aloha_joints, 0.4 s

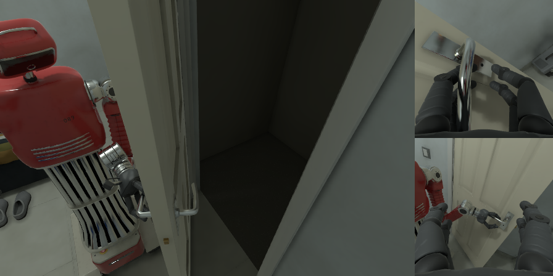R joints 69 22 -14 92 118 -90 40, 497 -75 1210, -21 96 -16, 92 25 29, 126, tips 18 -74 147, 18 74 147, -18 74 147, -18 -74 147. L joints 20 -6 -14 131 -27 -72 46, 590 198 971, 95 18 -25, -11 -57 -82, 24, tips 18 20 146, 18 -20 146, -18 -22 147, -18 20 146. Torso joints 350. Camera 970 150 1546, -65 41 -64, 53 85 1
[0.341, -0.103, -0.244, 2.289, -0.469, -1.261, 0.795, 0.19, 0.018, 0.020, 0.146, 0.018, -0.020, 0.146, -0.018, -0.022, 0.147, -0.018, 0.020, 0.146, 1.203, 0.389, -0.247, 1.607, 2.059, -1.580, 0.696, 1.00, 0.018, -0.074, 0.147, 0.018, 0.074, 0.147, -0.018, 0.074, 0.147, -0.018, -0.074, 0.147, 0.350]

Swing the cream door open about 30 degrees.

[0.473, -0.133, -0.263, 2.319, -0.485, -1.575, 0.627, 0.46, 0.018, 0.038, 0.146, 0.018, -0.039, 0.146, -0.018, -0.049, 0.144, -0.018, 0.039, 0.146, 1.204, 0.389, -0.247, 1.607, 2.059, -1.580, 0.696, 1.00, 0.018, -0.074, 0.147, 0.018, 0.074, 0.147, -0.018, 0.074, 0.147, -0.018, -0.074, 0.147, 0.350]
